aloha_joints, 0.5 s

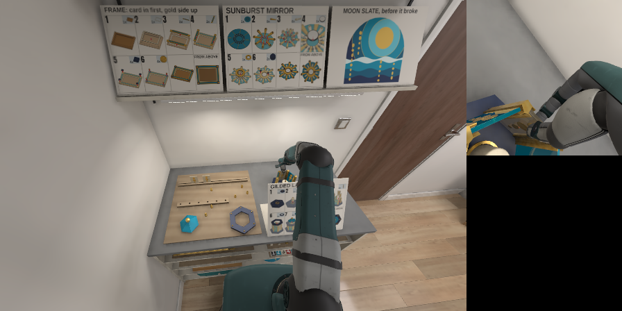R joints 13 59 75 17 -23, 713 -153 928, -16 -21 -97, 98 9 -18, 0, tips 16 39 125, 16 55 125, 7 44 66. Torso joints 748. Base. Camera 23 173 1706, 74 1 -68, 1 -100 0
[0.231, 1.037, 1.302, 0.305, -0.406, 0.00, 0.016, 0.039, 0.125, 0.016, 0.055, 0.125, 0.007, 0.044, 0.066, 0.748, 0.000, 0.000, 0.000]

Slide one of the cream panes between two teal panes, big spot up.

[0.231, 1.038, 1.302, 0.305, -0.406, 0.08, 0.016, 0.030, 0.125, 0.015, 0.063, 0.125, 0.007, 0.042, 0.070, 0.748, 0.000, 0.000, 0.001]
